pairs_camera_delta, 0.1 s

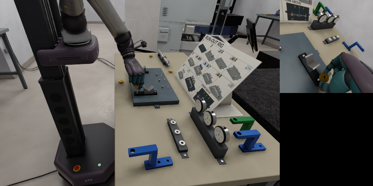R -13 -35 775, -4 84 54, 54 48 -69, 11, tips 15 28 124, 16 64 126, 6 44 65, -10 41 58, -21 38 54. Base. Camera 1331, 4 -84 -55

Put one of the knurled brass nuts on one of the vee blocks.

position x=+0 y=+2 z=+1 rotation rx=+0.4 ry=+0.2 rz=-0.3 grip=-11 thumb thumb_x=+1 thumb_y=+9 thumb_z=-2 index index_x=+1 index_y=-10 index_z=-3 middle middle_x=+0 middle_y=+0 middle_z=+7 ring ring_x=+0 ring_y=-1 ring_z=+6 little little_x=+0 little_y=+1 little_z=+4 | base forward=+0 left=+0 turn_left=+0.0
